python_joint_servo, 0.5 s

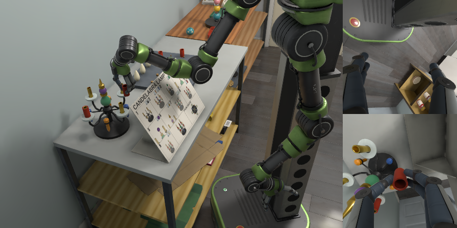R joints -8 27 100 -32 -100 -141, 618 -208 1024, -3 -2 -100, -70 71 1, 19, tips 0 -20 145, 12 16 147, -12 16 146. L joints 1 -25 71 -1 -109 -1, 20 222 594, -39 0 -92, -92 0 39, 126, tips 0 75 145, 12 -74 147, -12 -74 147. Torso joints 650. Base. Camera 559 1006 1810, -9 -78 -62, -98 17 -7
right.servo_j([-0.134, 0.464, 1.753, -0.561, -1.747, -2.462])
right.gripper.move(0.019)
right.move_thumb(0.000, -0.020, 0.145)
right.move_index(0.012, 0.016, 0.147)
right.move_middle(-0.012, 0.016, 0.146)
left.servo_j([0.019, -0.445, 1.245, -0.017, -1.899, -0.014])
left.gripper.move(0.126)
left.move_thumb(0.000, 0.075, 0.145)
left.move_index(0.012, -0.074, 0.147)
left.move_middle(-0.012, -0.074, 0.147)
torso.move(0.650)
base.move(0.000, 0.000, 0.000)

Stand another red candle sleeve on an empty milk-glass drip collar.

right.servo_j([-0.189, 0.539, 1.624, -0.522, -1.672, -2.469])
right.gripper.move(0.004)
right.move_thumb(0.000, -0.011, 0.142)
right.move_index(0.012, 0.009, 0.144)
right.move_middle(-0.012, 0.011, 0.144)
left.servo_j([0.018, -0.446, 1.245, -0.016, -1.898, -0.014])
